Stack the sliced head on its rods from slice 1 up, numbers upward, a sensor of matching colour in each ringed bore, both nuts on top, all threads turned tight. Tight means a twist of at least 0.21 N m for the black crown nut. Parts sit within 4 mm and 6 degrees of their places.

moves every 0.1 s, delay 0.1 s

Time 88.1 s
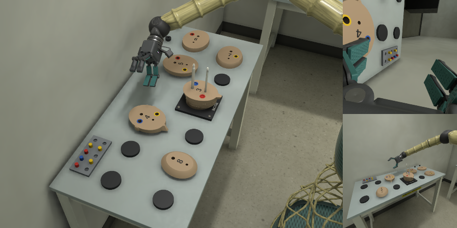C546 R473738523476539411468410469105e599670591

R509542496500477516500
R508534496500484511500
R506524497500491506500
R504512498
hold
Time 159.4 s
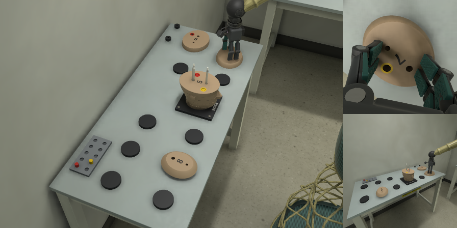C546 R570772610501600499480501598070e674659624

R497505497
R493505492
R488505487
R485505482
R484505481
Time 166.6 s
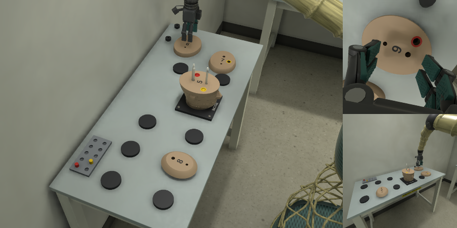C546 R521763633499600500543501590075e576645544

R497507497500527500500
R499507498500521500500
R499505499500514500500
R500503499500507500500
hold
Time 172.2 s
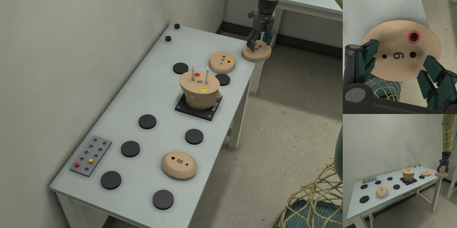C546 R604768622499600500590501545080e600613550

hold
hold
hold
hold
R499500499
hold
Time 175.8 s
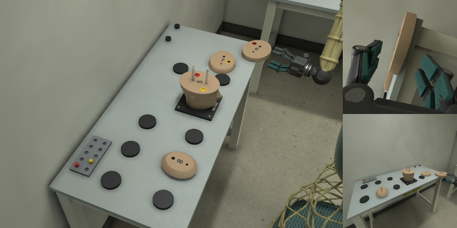C546 R622779608416500554499600499070e703674627

hold
R493500504
R486500509
R483500511
R483499511
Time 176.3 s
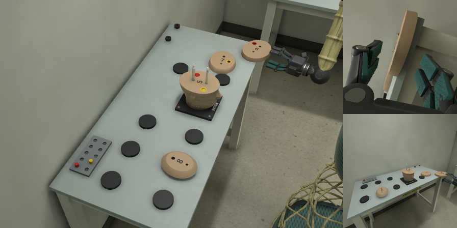C546 R618779611416500554500600499070e703675627

R485499510
R487499508e496499500
R492500505e496497501
Re498500500
hold
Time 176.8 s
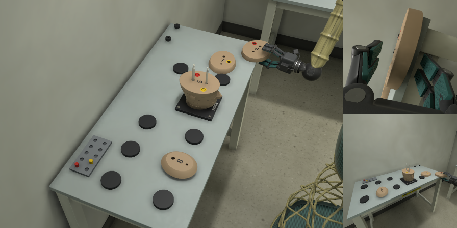C546 R611779615416500554500600499070e702675627

hold
R500499499500500499460
R500499499500500499460
R500499499500500500460
R500500499500500500460
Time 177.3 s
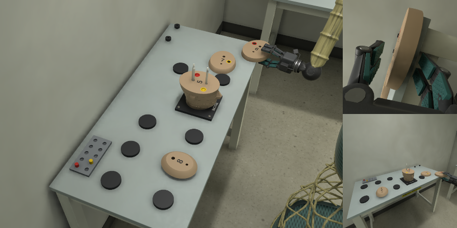C546 R611779615416501554500600499054e702674627

R500500500500500500469
hold
R500499500
R500495500
R500489500
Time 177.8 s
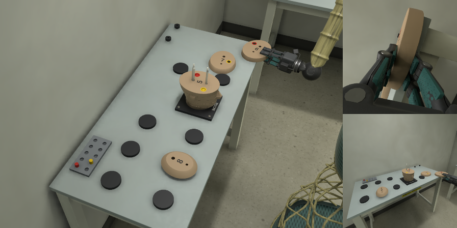C546 R612779615416501554500600499022e701673627

R499482499
R497478498
R488474499501498501500
R476472499501494501500
R463470493501487501500
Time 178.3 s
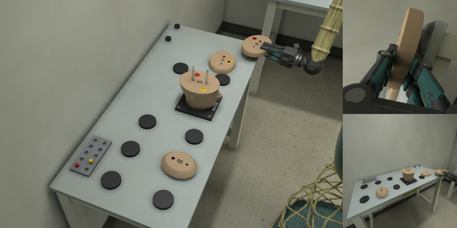C546 R608768615414501551501600499022e693658624

R455468485500481501500
R452466479500477501500
R453465475501474501500e474461483
R454465472501473501500e473463482
R455465470501472500500
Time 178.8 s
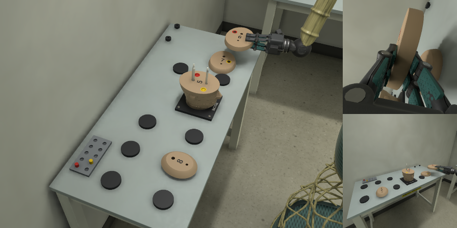C546 R586753607402501518500600499022e683641618

R457467468500471500500
R458467467500471501500e472478484
R458468466500471501500e465481483
R458469464500471500500e461484482
R459470463500471500500e457487481
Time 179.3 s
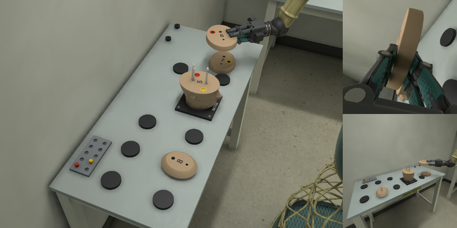C546 R559733588409500459501600500022e662624606

R460470462500471501500e453491479
R461472460500472501500e451495478
R461474458499472501500e449499477
R463478455499473500500e448503476
R466485453499475500500e449507476
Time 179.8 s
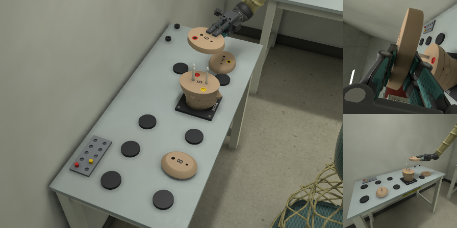C546 R537718566445500417500600500022e634621592

R476500454499478501500e452514480
R488514457499481501500
R499520472499488500500
R506518487499495500500
R507510496
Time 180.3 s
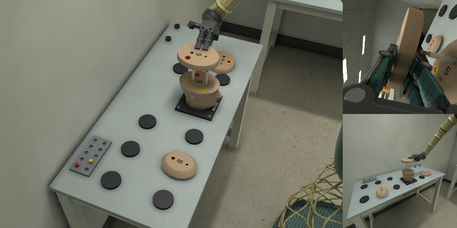C546 R529723545476500403501600500022e615628585

hold
R500499499500499500500
hold
R500499499499500501500
hold
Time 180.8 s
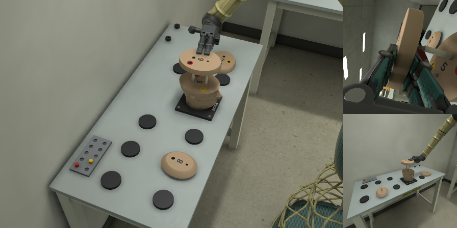C546 R530724544478500403501600500022e615629585

hold
hold
R501500499
R502501500499500500500
R502502500
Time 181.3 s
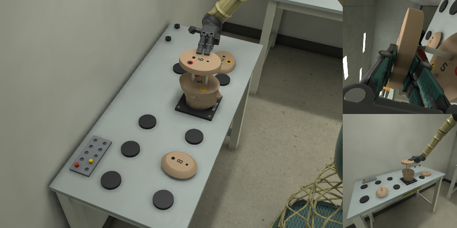C546 R530725545477500403500600500022e615630585

R502503500
R501503499
R500504499
R500505499
R500505499
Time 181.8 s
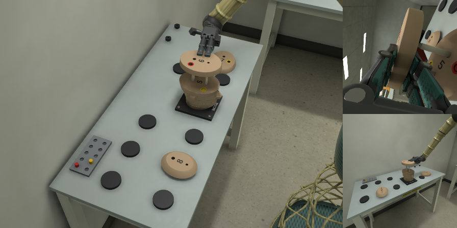C546 R531727545477499403500600499022e614631586

R500504500
R501504500
hold
hold
hold
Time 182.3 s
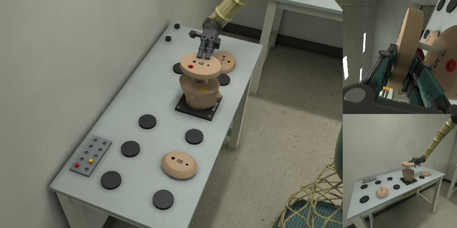C546 R531730545477499403500600499022e613633586

R500505499
R500511499500500500500
R500515500
R500516500
R500517499
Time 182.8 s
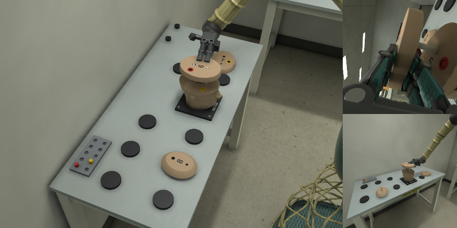C546 R531735545477500403500600500022e611637587

R501517499e491512499
R501515499e492509498
R500510499e495508500
R500505499e498505501
Re500501501
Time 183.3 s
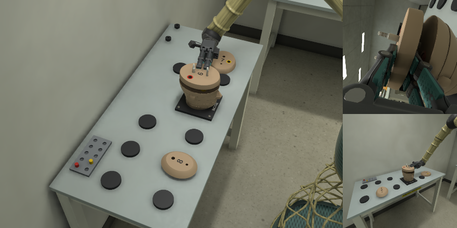C546 R531743545477500403500600500022e608642587

hold
hold
R500499500
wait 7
R500499499500500500510
R500500499500500500504
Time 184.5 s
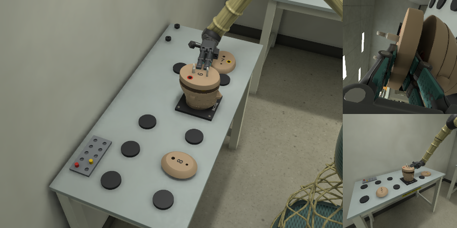C546 R531743545477500403500600500022e607642587

hold
R501504503
R503503509
R504503515500500499500
R505503519502500499500
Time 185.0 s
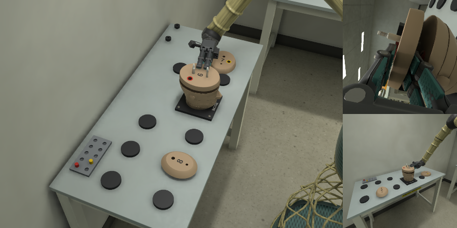C546 R531743547477501403500600501025e608642588

R504501519506500498500
R504499516511500497500
R503496513511500497500
R501495511508500498500
R494489511505499499500
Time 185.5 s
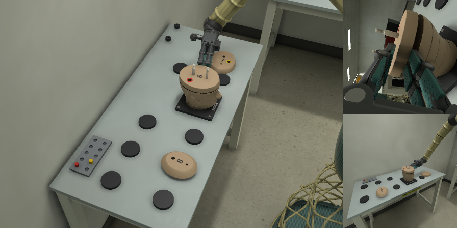C546 R533743555478517404504599516026e610635585

R483483507504498500500
R470479497506496501500
R461477488509493501500
R455479482512492501500
R451484476513491502500e468496457
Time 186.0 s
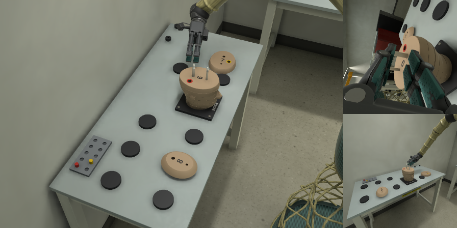C546 R518733554486528405501596528026e605631577

R450490470514490504500e466500454
R450496465515491505500
R452499462515491507500
R454503461515491508500
R455506460515492510500
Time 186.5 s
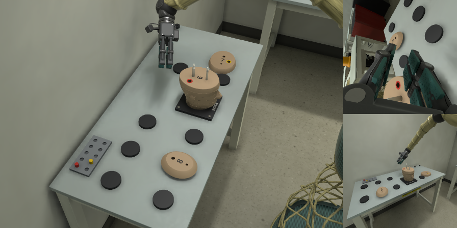C546 R489729534500555416483582554026e584633548

R456509459515493512500
R457511459515494514500
R458512458514494515500
R459513457512495517500
R459515456511496518500e488507463
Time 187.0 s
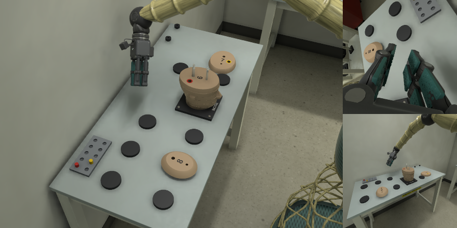C546 R465735511493574433457558569026e574638526

R460515457510498519500e490507466
R460516456508499520500e491509472
R461518456506500520500
R462519456505500521500
R462519457503502521500
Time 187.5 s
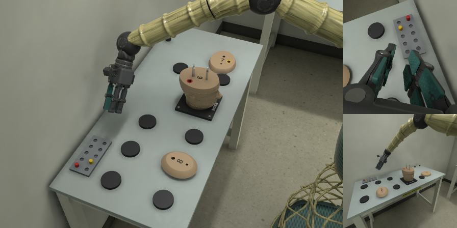C546 R443744487467576443439529574026e568645511

R463520456502503520500
R464521456501504519500
R465522456499504519500
R467523458499504517500
R469524461498505515500
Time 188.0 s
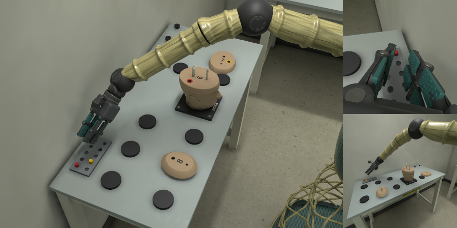C546 R423755462441561447437507577026e562663506

R475522468498504512500
R484519480499503507500
R492512491
R498505497
R500501500
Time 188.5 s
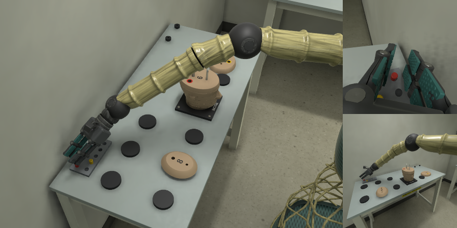C546 R415763452433553449440501580026e559678502

hold
hold
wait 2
R500501501
hold
hold
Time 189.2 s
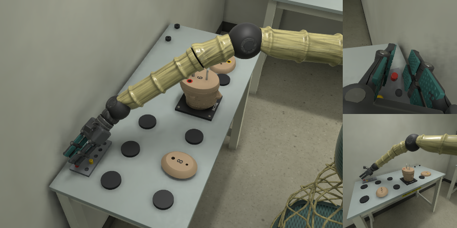C546 R415764452433553449440501580026e559679503

hold
R500505500500500500494
R500512500
R500515500
R500512500
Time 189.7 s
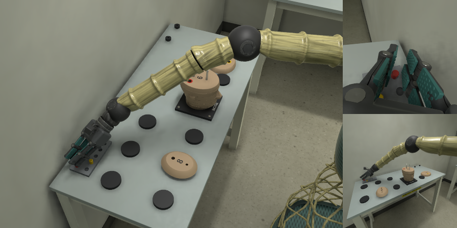C546 R415767452433553449440501580020e559681503

R500506500
hold
hold
hold
R501500500500500500480
hold
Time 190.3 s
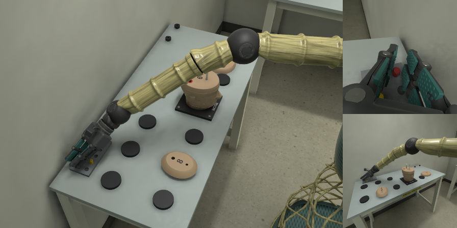C546 R415770452433553449440501580020e558684503

R500500500
hold
R500497499
R500491500
R501481500
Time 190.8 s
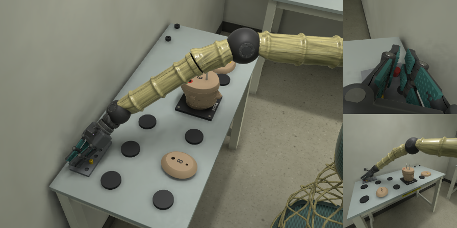C546 R415769452433553449440501580013e558683503

R502471502
R509462507
R520457514500500500500
R527458521500502500500
R530467524500506500500e519453542
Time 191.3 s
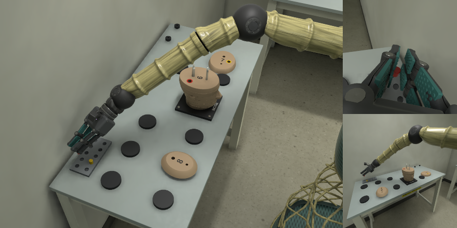C546 R423748458431553450442500581013e563660515

R531476524499509499500e520467552
R529483521499509499500
R526488519500509499500
R524490518500509500500e516513557
R525489519500510500500e517506546
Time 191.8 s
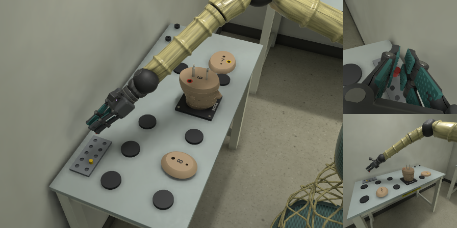C546 R437739468424553462456501590013e572654541

R534486526500515500500e522501546
R543486533500519500500e526499547
R547487536500521500500e526497541
R547490536500522500500e524492532
R547492535500522500500
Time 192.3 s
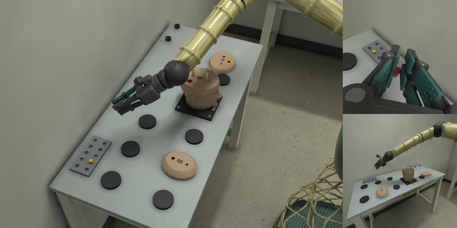C546 R461732487415553492491501600013e587654571

R547493536500523499500
R548496537500523499500
R548497537501522499500
R548499537501521499500
R548500537501521499500
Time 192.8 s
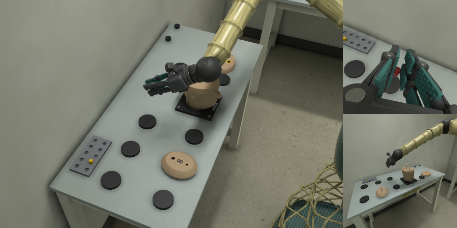C546 R488728507419553525531501595013e598649582

R548502537501520499500
R548503536500518499500
R545505533500512499500
R540507529501506499500
R529510522
